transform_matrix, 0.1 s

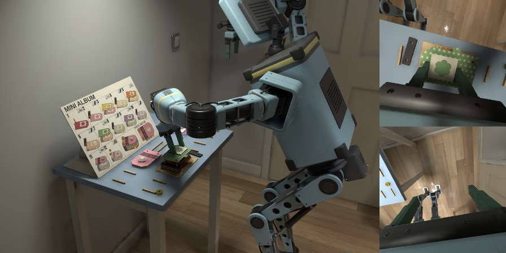R 439 -305 287, 0 0 -100, 0 -100 0, 110. L 394 381 74, -33 0 -94, 1 100 0, 57. Base. Camera -253 1552 813, 41 -80 -44, -89 -45 0
right matrix: 1.000 0.000 0.001 0.439 0.000 -1.000 0.000 -0.305 0.001 0.000 -1.000 0.287; gripper: 0.110
left matrix: -0.944 0.007 -0.330 0.394 0.006 1.000 0.003 0.381 0.330 0.000 -0.944 0.074; gripper: 0.057
base: 0.000 0.000 0.000

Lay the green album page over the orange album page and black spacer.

right matrix: 1.000 0.000 0.000 0.439 0.000 -1.000 0.000 -0.305 0.000 0.000 -1.000 0.286
left matrix: -0.944 0.008 -0.331 0.394 0.007 1.000 0.003 0.381 0.331 0.001 -0.944 0.065; gripper: 0.047
